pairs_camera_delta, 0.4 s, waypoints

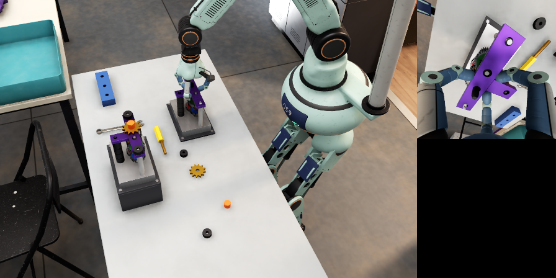R -60 -163 1506, -1 67 75, -95 23 -22, 38, tips 0 -31 132, 22 13 132, -21 13 131. Base. Camera 1147, 1 -67 -75

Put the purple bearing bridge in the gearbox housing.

position x=+1 y=-1 z=-1 grip=+8 thumb thumb_x=+0 thumb_y=-3 thumb_z=+4 index index_x=+3 index_y=+2 index_z=+0 middle middle_x=-3 middle_y=+2 middle_z=+0 | base forward=+0 left=+0 turn_left=+0.0
